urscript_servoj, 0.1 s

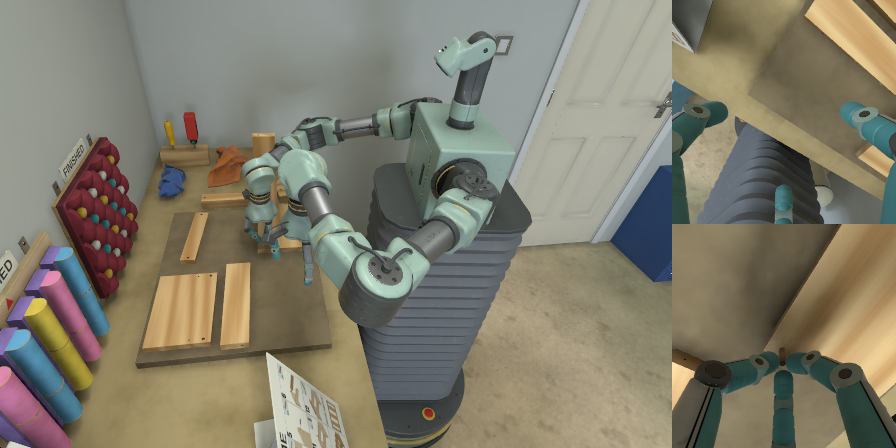R joints 72 16 -82 82 -143 110 21, 534 -50 81, 0 0 -100, -99 -14 0, 8, tips 0 -13 146, 9 5 146, -10 5 146. L joints 97 54 -82 124 -121 122 12, 400 244 273, 0 0 -100, 96 -29 0, 108, tips 0 62 146, 54 -31 146, -54 -31 147. Torso joints 426. Base. Camera 381 887 900, -6 -78 -63, -100 3 6
servoj([1.2609, 0.2829, -1.4277, 1.4359, -2.5021, 1.9256, 0.3701]) # right
rq_move(241) # right
set_thumb([0.000, -0.013, 0.146]) # right
set_index([0.009, 0.005, 0.146]) # right
set_middle([-0.010, 0.005, 0.146]) # right
servoj([1.6906, 0.9375, -1.4346, 2.1617, -2.1178, 2.1290, 0.2099]) # left
rq_move(61) # left
set_thumb([0.000, 0.062, 0.146]) # left
set_index([0.054, -0.031, 0.146]) # left
set_middle([-0.054, -0.031, 0.147]) # left
set_torso([0.426])
set_base([0.000, 0.000, 0.0000])

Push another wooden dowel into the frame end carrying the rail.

servoj([1.2723, 0.2977, -1.4279, 1.4808, -2.4987, 1.9453, 0.3894]) # right
rq_move(224) # right
set_thumb([0.000, -0.017, 0.146]) # right
set_index([0.015, 0.008, 0.147]) # right
set_middle([-0.014, 0.008, 0.147]) # right
servoj([1.6908, 0.9379, -1.4342, 2.1626, -2.1178, 2.1290, 0.2105]) # left
set_thumb([0.000, 0.063, 0.147]) # left
set_index([0.054, -0.032, 0.147]) # left
set_middle([-0.053, -0.031, 0.147]) # left
set_base([0.000, 0.000, -0.0002])
